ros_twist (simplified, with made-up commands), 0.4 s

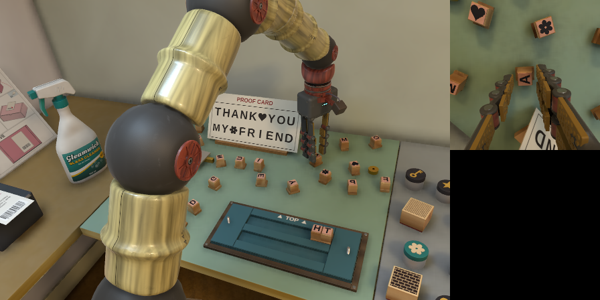R 618 -291 48, -1 0 -100, -58 81 0, 32. Base. Camera -248 -199 675, 81 14 -57, 10 -99 -11

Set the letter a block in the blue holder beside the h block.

twist: {linear: {x: 0.002, y: 0.001, z: -0.019}, angular: {x: 0.00, y: 0.00, z: 0.00}}
gripper: {position: 0.032}
cmd_vel: {linear: {x: 0.000, y: 0.000}, angular: {z: 0.000}}
